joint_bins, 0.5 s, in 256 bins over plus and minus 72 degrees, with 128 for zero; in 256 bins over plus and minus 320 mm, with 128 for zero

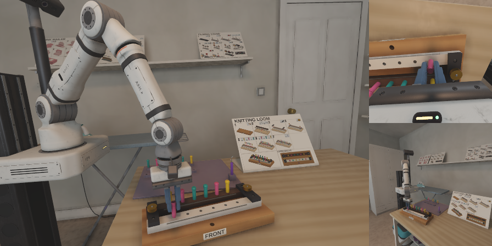R joints 28 48 107 0 25 49, 514 -244 94, 0 0 -100, -98 -22 0, 14. Torso joints 604. Base. Camera 550 -695 406, 2 99 -15, 100 -3 -6

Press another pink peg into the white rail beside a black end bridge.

128 130 127 128 127 128 1 128 128 128 128
